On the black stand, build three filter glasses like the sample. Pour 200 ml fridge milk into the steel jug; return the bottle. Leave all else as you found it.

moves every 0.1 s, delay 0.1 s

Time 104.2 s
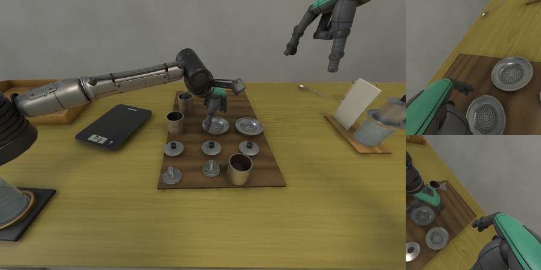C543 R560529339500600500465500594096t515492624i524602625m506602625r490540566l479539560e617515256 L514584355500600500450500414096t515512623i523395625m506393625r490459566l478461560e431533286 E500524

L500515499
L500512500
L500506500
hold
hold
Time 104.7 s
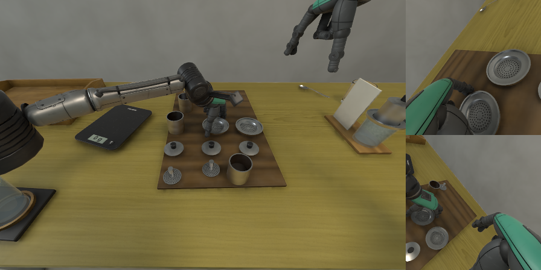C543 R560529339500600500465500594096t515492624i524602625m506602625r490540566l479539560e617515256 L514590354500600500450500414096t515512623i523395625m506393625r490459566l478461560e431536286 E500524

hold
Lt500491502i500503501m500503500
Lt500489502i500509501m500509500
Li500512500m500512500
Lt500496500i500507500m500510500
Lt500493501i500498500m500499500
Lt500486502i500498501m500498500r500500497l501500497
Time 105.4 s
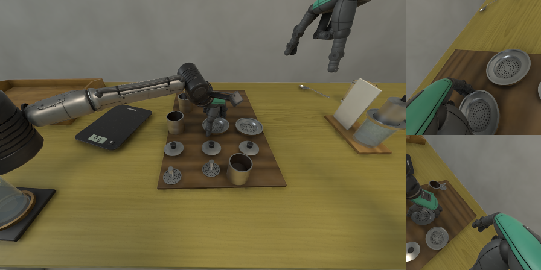C543 R560529339500600500465500594096t515492624i524602625m506602625r490540566l479539560e617515256 L514590354500600500450500414087t515505624i524403625m506404625r490459566l478461560e431536286 E500524

Lt500482502i499503502m500501501
Lt500487502i499508503m500506501r500500497
Lt501488500i499513502m500510500r500500497l501500498
Ll501500498
Lt501486501i499511502m501508500r500500497l500500498
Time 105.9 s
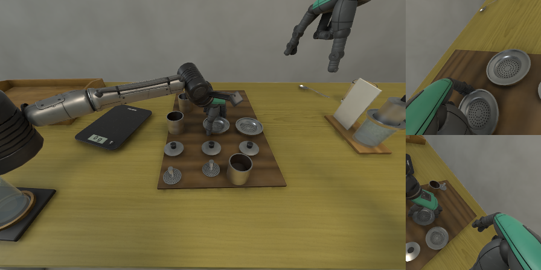C543 R560529339500600500465500594096t515492624i524602625m506602625r490540566l479539560e617515256 L514590354500600500450500414086t515502625i524400626m506402626r490459562l479461556e431536286 E500524

Rt500498499i500502499m500503500 L500499499t501484501i499507501m501505500r500500497l500500498
Rt500496499i500504499m500504500 L500494499
L500487500r500499497l500499498
L500479500
L500472499
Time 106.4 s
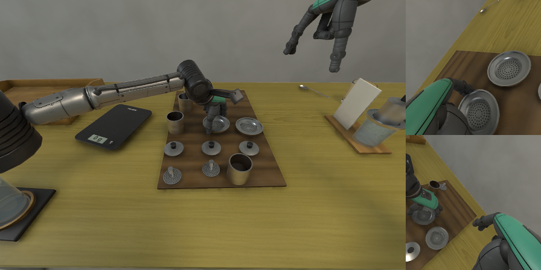C543 R560529339500600500465500594096t515488623i524606624m506606625r490540566l479539560e617515256 L514587354500600500450500414085t515502624i524401625m506402625r490459558l479460553e430534286 E500524

L496465498m500506500r499499499l500499498e497482499
L490461497e492480497
L477462494500498500500e481483493
R499500500 L465467492500497501500e472485489
R497506502 L459470491500497500500
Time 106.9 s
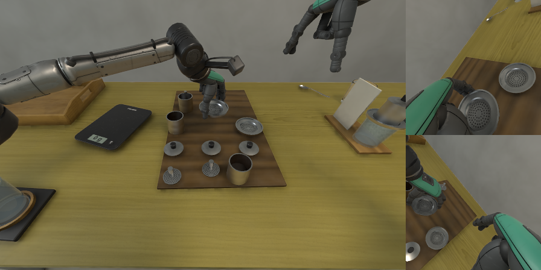C543 R560529339499600500465500594096t515488623i524606624m506606625r490540566l479539560e617515256 L507568353500600500451500413085t515502624i524401625m506402625r490458556l478459551e423525283 E500524

R494515504 L457472490500497500500
R491526507 L456473490500497500500
R488535510 L456472490499497501500
R486541512 L456473489499497501500
R485543513e496509508 L456473490499497500500e474491479
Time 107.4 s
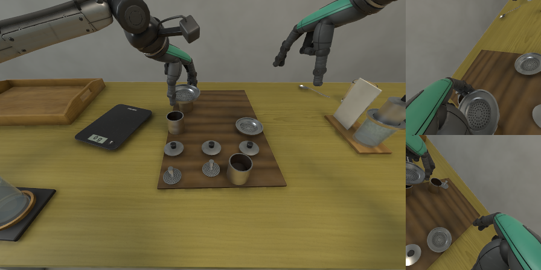C543 R556541343500600500465500594096t515488623i524606624m506606625r490540566l479539560e617520259 L485553348500600500456500410085t515502624i524401625m506402625r490458556l478459551e406522274 E500524

R484544513500501500500 L457472490500496500500
R484544513 L457472489500496500500
R485545513 L457473489499497500500
R485544513501500500500 L457473490499497501500
R486541511e491511512 L458474491500497501500
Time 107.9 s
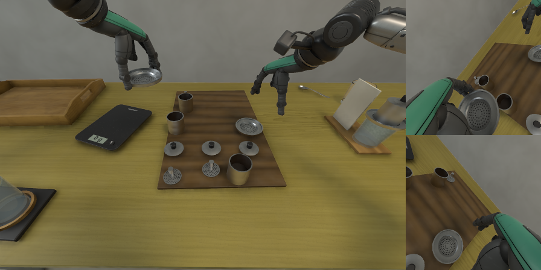C543 R547565350500600499466501594096t515488623i524606624m506606625r490540566l479539560e613527265 L462539342500600500462500407085t515502624i524401625m506402625r490458556l478459551e394519263 E500524

R489537509e492509510 L462475491500497500500e487495482
R493529506e495508506 L470480493
R498521502 L480486495500499500500
R500511500 L490494497t502485502i499509502r500499499l500499500
L497498499500499501500
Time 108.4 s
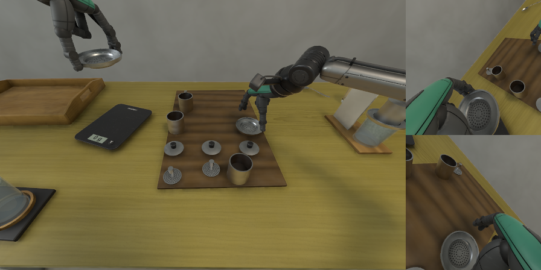C543 R543581353500600500466500594096t515488623i524606624m506606625r490540566l479539560e610530268 L446529339500600500466500406085t515502624i524401625m506402625r490458556l478459551e390518256 E500524

L500499500
hold
R500500499
R500506500
R500514501
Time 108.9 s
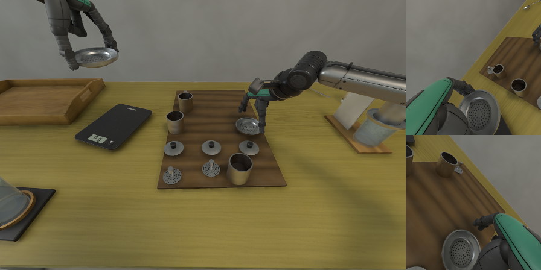C543 R543582353500600500466500594096t515488623i524606624m506606625r490540566l479539560e610531268 L445529339499600500466500406086t516502625i524400626m506402625r490457556l478458551e390517256 E500524

R500518501
R500516500
R500509499 Lt500485501
hold
R501500500
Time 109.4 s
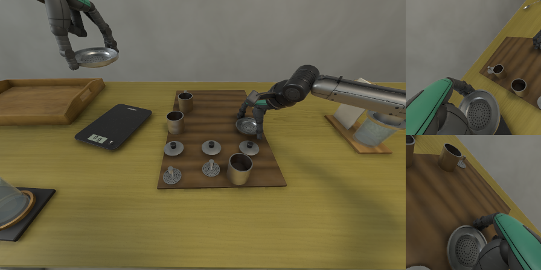C543 R543589353500600500466500594096t515488623i524606624m506606625r490540566l479539560e610533268 L445529339499600500466500406086t516502625i524400626m506402625r490457556l478458551e390517256 E500524

hold
Rt500503501i500494501m500497500
Rt500508501i500489501m500492500
Rt500511501i500493501m500488500
Rt500507501i500495500m500495500
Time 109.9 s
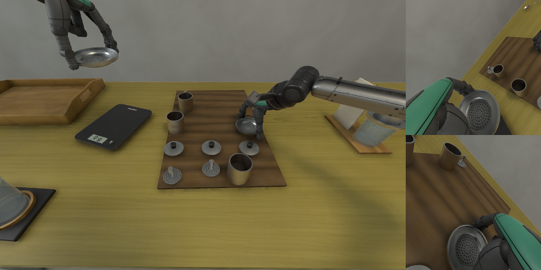C543 R543589354500600500466500594092t515493624i524598625m506601625r490540566l479539560e610533268 L445529339499600500466500406086t516502625i524400626m506402625r490457556l478458551e390517256 E500524

Rt500499500i499500500m500495500
Rt500504501i499497501m500498500
Rt500512502i499495501m500496500r500500498l500501498
Rt500519502i500492501m500495500r500500497l501500497
Ri500491501m500494500 Lt499485501
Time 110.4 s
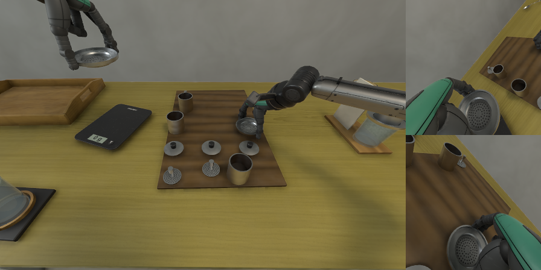C543 R543589354500600500466500594087t515495624i523597626m506596625r490540566l478539559e610533268 L445529339499600500466500406086t516502625i524400626m506402625r490457556l478458551e390517256 E500524

Rm500493500r500500497l501501497
Rr500500497l501501498
Rl501500498
Rr500500497l500500498
R500498499
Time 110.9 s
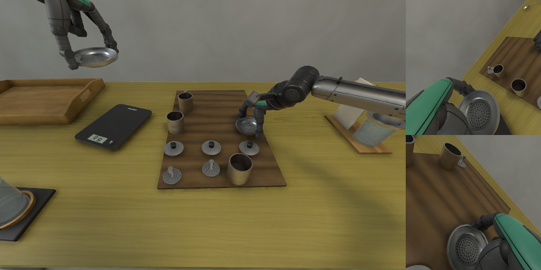C543 R543589354500600500466500594085t515497625i524597625m506596625r490540561l479540555e610533268 L445529339499600500466500406086t514502625i524400626m506402625r490457556l478458551e390517256 E500524

R500494499t501515501i499491501r500501497l500500498
R500488500r500501497l500501498
R500480500
R500473499e500488499
R503465496r500501499l500501499
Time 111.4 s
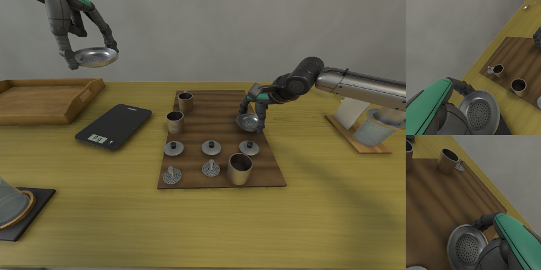C543 R543582353500600500466500594085t515497624i524597625m506596625r490541557l478541552e610530268 L445529339499600500466500406086t514502625i524400626m506402625r490457556l478458551e390517256 E500524

R507459493 Lt502486501i498510502m501506501
R512455489
R515453487r499501499
R516454486e509485487
R516454485e508485487
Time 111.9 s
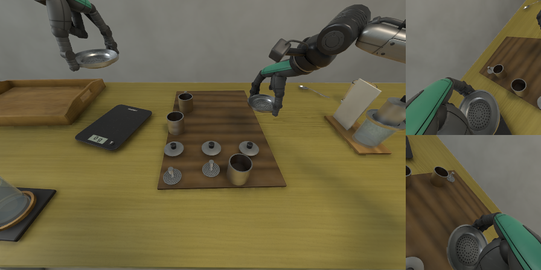C543 R549561349500600500466500594085t515497624i524597625m506596625r490542556l478542551e614525264 L445529339499600500466500406086t516502625i523401626m506402626r490457556l478458551e390517256 E500524

R517453485e507487488
R516453485e505488490
R516457486e503490493
R514459488e501487493
R511468490e500490496
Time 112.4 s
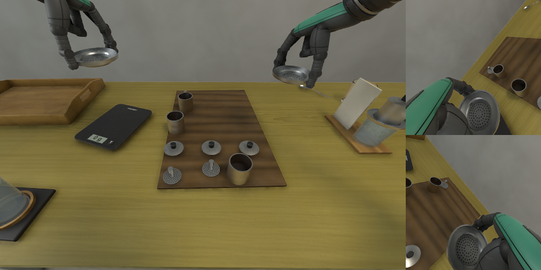C543 R558535341500600500466500594085t515497624i524597625m506596625r490542556l478542551e617517257 L445529339499600500466500406086t516502625i523401626m506402626r490457556l478458551e390517256 E500524

R508478493 Lt500485501i499509502
R504490497
hold
R500499499
R500499499
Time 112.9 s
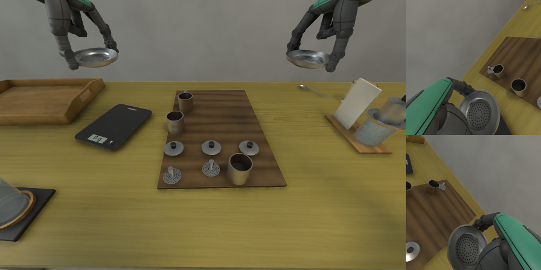C543 R560529339500600500466500594085t515497624i524597625m506596625r490542556l478542551e618516256 L445529339499600500466500406086t515502624i523400626m506402626r490457556l478458551e390517256 E500524

B500501501
B498507506
B494519516
R497499499500500499500 B489531527
B485540535
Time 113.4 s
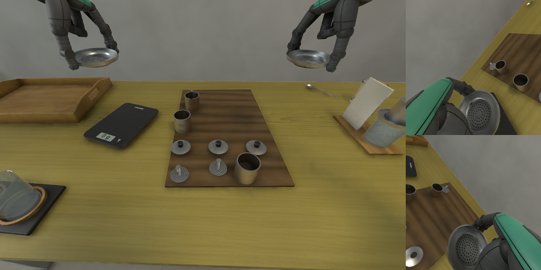C543 R560529339499600500466500594085t515497624i524597625m506596625r490542556l478542551e618515255 L445529339498600500466499406086t515502624i523400626m506402626r490457556l478458551e391517257 E500524

B484544539
B485543537
B488536531
B491525522
B496512512
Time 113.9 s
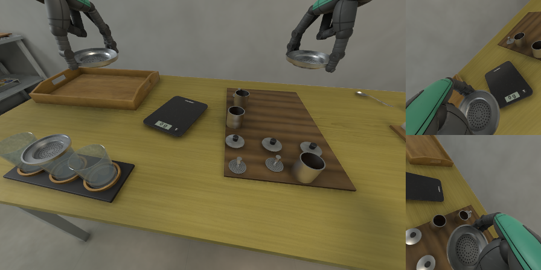C543 R560529339501600500466500594085t515497624i524597625m506596625r490542556l478542551e619515256 L445529339500600500466500406086t515502624i523400626m506402626r490457556l478458551e391517256 E500524

B498508508
B498517515
B495531527
B492542536
B491548541
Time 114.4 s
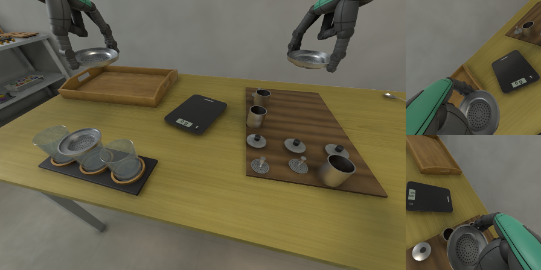C543 R560529339500600500466500594085t515497624i524597625m506596625r490542556l478542551e617515255 L445529339499600500466500406086t515502624i523400626m506402626r490457556l478458551e389517256 E500524

B492546539
Lt500485501i500510502m500506500 B493538533
Rt502515501i498491501m501493500r500501500 B495525523
B498511511
hold
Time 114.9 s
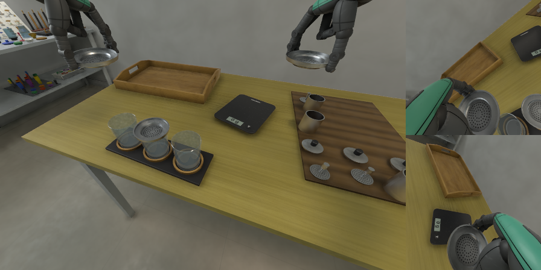C543 R560529339501600500466500594085t516497624i523597625m506596625r490543556l478542551e619515256 L445529339500600500466500406086t515502624i524401626m506402626r490457556l478458551e392517257 E500524

hold
hold
hold
R497498499t499515502i500491501
hold
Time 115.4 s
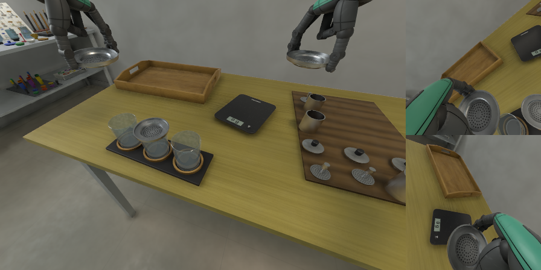C543 R560529339500600500466500594085t516497624i523597625m506596625r490543556l478542551e618515256 L445529339499600500466500406086t515502624i524401626m506402626r490457556l478458551e390517256 E500524

hold
hold
hold
L500506499500499500500
L500515499500498499500
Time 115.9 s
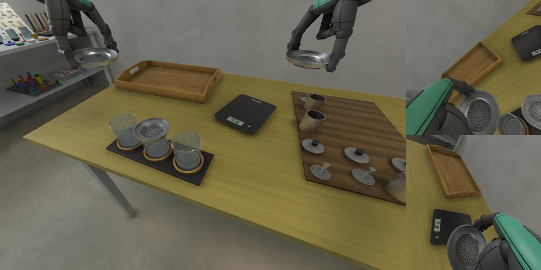C543 R560529339500600500466500594085t515496624i524597625m506596625r490543556l478542551e617515256 L445530339499600500467500406086t515502624i524401626m506402626r490457556l478458551e390518256 E500524

L500526499500496499500
L500534499499495498500t502485501i498510501
L499541499499494498500
L499544499499494498500
L500542499500494498500
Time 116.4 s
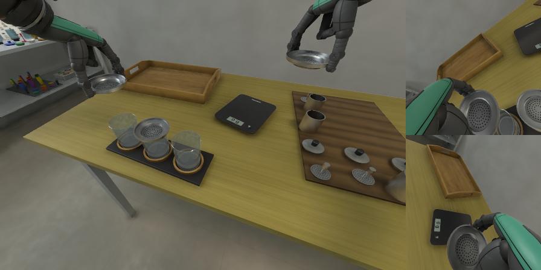C543 R560529339500600500466500594085t515496624i524597625m506596625r490543556l478542551e617515256 L445549338502600499475500403085t516502624i523401626m506402626r490457556l478458551e386525252 E500524

L500538498500494498500e495509493
L500529498500496499500e496505494
L500519499500497499500
L501509500
hold
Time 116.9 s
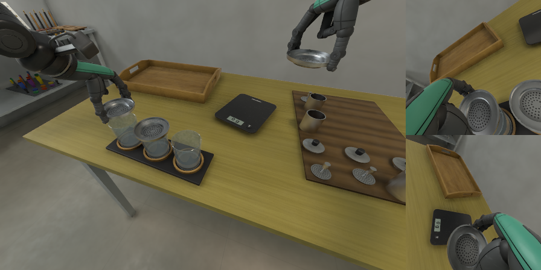C543 R560528339500600500466500594085t515496624i524597625m506596625r490543556l478542551e617515256 L446562337505600499482500402085t516502624i523401626m506402626r490457556l478458551e384528250 E500524

L500500499
Rt502515501
hold
L500503499500500502500
L501508497500500503500t500485501m501505500
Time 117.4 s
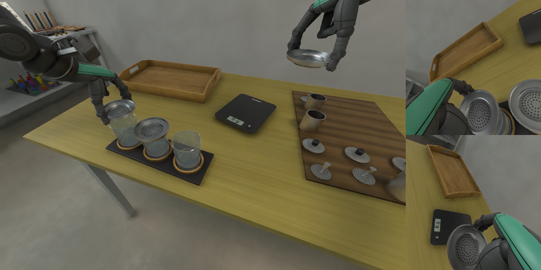C543 R560528339500600500466500594085t516497624i524597625m506596625r490543556l478542551e617515256 L446563337504600499482500402085t516502624i523401626m506402626r490457556l478458551e384528250 E500524

L501510496
L501509498500500502500
Rt500515501 L500509499
L500508499
L500507499
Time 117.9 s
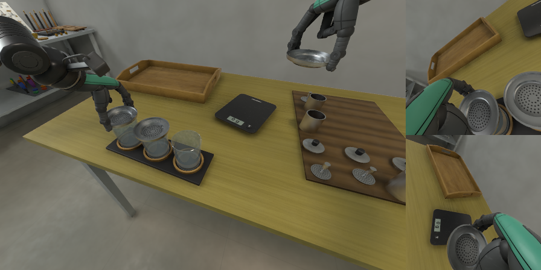C543 R560528339500600500466500594085t516497624i524597625m506596625r490543556l478542551e617515256 L446568336501600499482499402085t515502624i523401626m506402626r490457556l478458551e384529250 E500524

L500506500
L500504500
hold
hold
Rt499515502
Lt500489501i500507502m500504500
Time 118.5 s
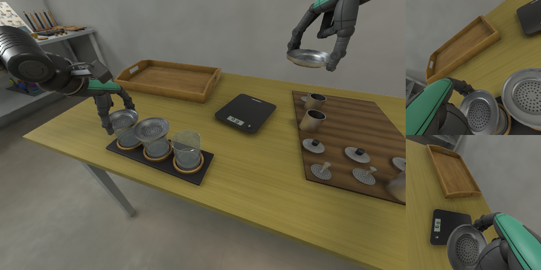C543 R560528339500600500466500594085t516497624i524597625m506596625r490543556l478542551e617515256 L446570336501600499482499402085t515502624i523401626m506402626r490457556l478458551e384530249 E500524

Lt500496501i500502501m500501500
Lt500501500i500499500m500499500
Lt500501500m500499500
Lt500501500i499499500m500498500
Lt500502500i499498500m500497500
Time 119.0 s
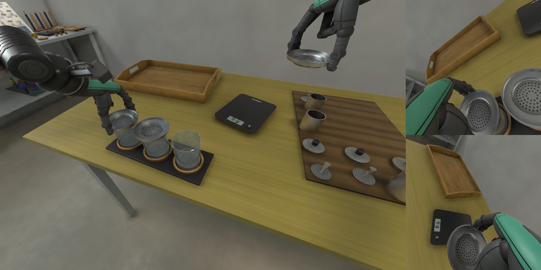C543 R560528339500600500466500594085t515496624i524597625m506596625r490543556l478542551e617515256 L446570336501600499482499402089t515504624i524399625m506401626r490457556l478458551e384530249 E500524

Lt500507499i500496499m500494500r500501501l500501501
Lt500508499i500496499r500501502l500500503
Lr500502506l500501504
Li501498499r500501504l501502506
R499500499 L500499500m500499500r500503504
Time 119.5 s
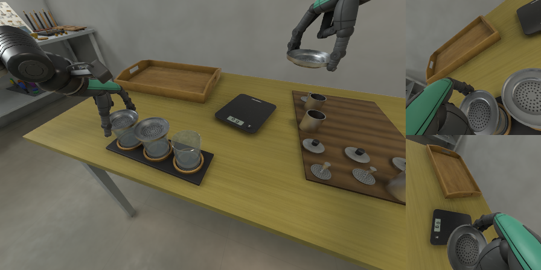C543 R560528339500600500466500594085t515496624i524597625m506596625r490543556l478542551e617515256 L446570336501600499482499402096t515513623i523395624m506395626r490459560l478459554e384530249 E500524

R492503497 L500494500r500502503l501501502
R483508495t502515501m499494500 L500488499t500499500i500497499r500501503l500500502
R471514491 L500482499
R461519487 L500476500r500500502
R456521486e492497509 L500466501500503500500r500499502l501500501
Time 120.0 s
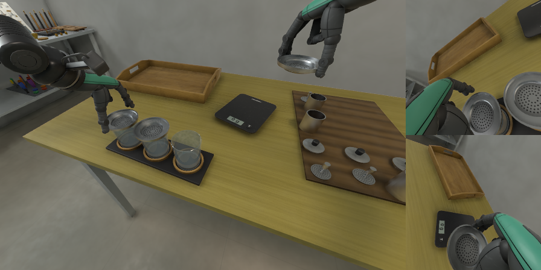C543 R551533336500600500466500594085t516497624i524597625m505596625r490543556l478542551e616516258 L446564336501600499482499402096t515512623i524396625m506394626r490461564l478460559e384528250 E500524

R454523485500500501500 L501457502500506500500
R453522485 L501452503500507500500l501501501
R453524485501500501500t500515502 L501452503500507500500e507484508
R453523486 L501454504501507500500
R453523485e480497519 L501458503501506500500
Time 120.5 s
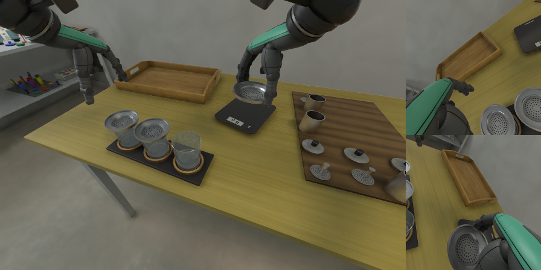C543 R526546328499600501466499594085t516497624i524597625m505596625r490543556l478542551e608516267 L446541338501600499472500404096t515512623i524395625m506394626r490460566l479461560e388521254 E500524

R453522485e475494520 L500467502500504500500
R454522485500500501500 L500477501500503500500
R455523486t499515501m501494500 L500489501
R458521487
R467516489
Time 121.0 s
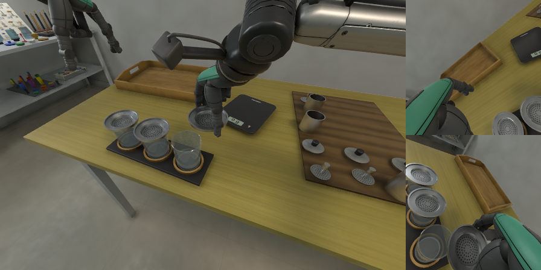C543 R502558320499600501466499594085t515497624i524597625m506596625r490543556l478542551e593515278 L446529339501600500466500406096t515512623i524395625m506394626r490460566l479461560e390517257 E500524

R477510492501500501500
R489505496
hold
hold
hold
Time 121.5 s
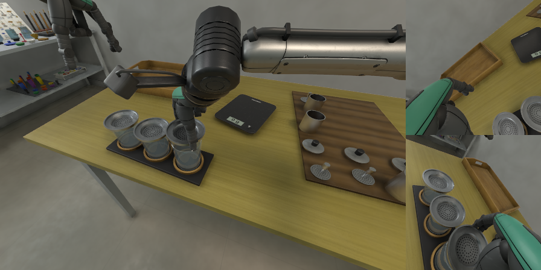C543 R494562318498600501466498594085t515497624i524597625m506596625r490543556l478542551e588516280 L446529339501600500466500406096t515512623i524395625m506394626r490460566l479461560e390517257 E500524

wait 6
Rt501514502
hold
hold
hold
hold
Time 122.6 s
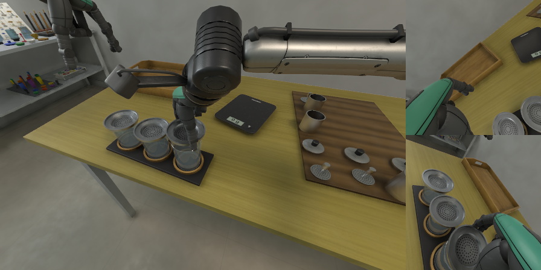C543 R494562318498600501466498594085t515496624i524597625m506596625r490543556l478542551e589516280 L446529339501600500466500406096t515512623i524395625m506394626r490460566l479461560e390517257 E500524

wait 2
R499505498500500499500e498497500
R499511497
R499512498
R499511499
R500509500
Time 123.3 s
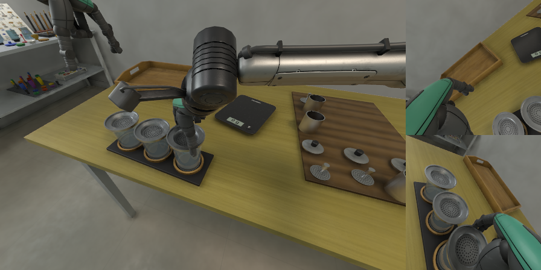C543 R493567317499600501466498594085t515496624i524597625m506596625r490543556l478542551e588517281 L446529339501600500466500406096t515512623i524395625m506394626r490460566l479461560e390517257 E500524

R500508500
R500505500t502515501 L500499499
hold
hold
hold
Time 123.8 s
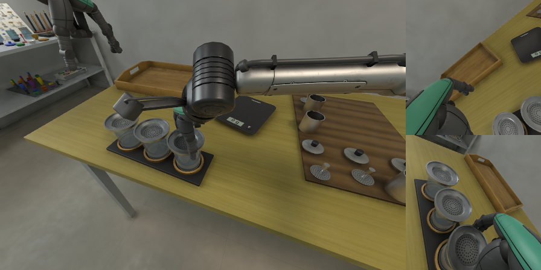C543 R493570317499600501466498594085t516497624i524597625m506596625r490543556l478542551e588518281 L446529339501600500466500406096t515512623i524395625m506394626r490460566l479461560e390517257 E500524

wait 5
Rt500511501i499493501m500495500
Rt500504500i500498500m500498500
Rt500499500i500501500m500501500
Rt500499500i500501500m500502500
Rt500498500i500502500m500502500
Rt500498500i500502500m500503500
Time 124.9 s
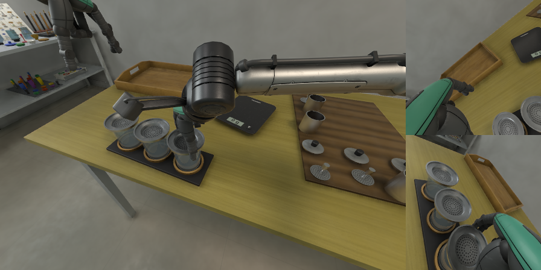C543 R493570317499600501466498594089t516494624i524598625m506597625r490543556l478542551e588518281 L446529339501600500466500406096t515512623i524395625m506394626r490460566l479461560e390517257 E500524

Rt500495500i500503501m500505500r500499501l500499501
Rt500494499i500507499m500508500r500500503l500500503
Ri500505499r500500504l500499503
Rr500499503l501498506
Rr500497504
